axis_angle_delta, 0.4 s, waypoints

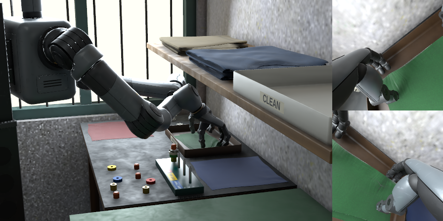R 643 -158 29, 0 1 -100, 95 -32 0, 54, tips 17 11 123, 27 82 125, 6 81 124, -15 79 121. L 722 12 28, 0 0 -100, -95 32 0, 54, tips 17 -11 123, 27 -82 124, 6 -81 124, -16 -80 121. Base. Camera -483 -1568 633, 53 81 -26, 84 -55 -1

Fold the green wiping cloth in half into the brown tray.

right position: 0.1 -0.1 0.1; rotation: -0.78 -0.23 -0.58 0.4; gripper: 5.3; thumb: 0.0 0.1 0.0; index: 0.0 -0.1 0.0; middle: 0.0 0.1 0.0; ring: -0.1 0.2 -0.1
left position: 0.1 0.0 0.1; gripper: 5.2; thumb: 0.0 -0.1 0.0; index: 0.0 0.0 0.0; middle: 0.0 0.0 0.0; ring: 0.0 -0.1 0.0
base: 0.0 0.0 0.0
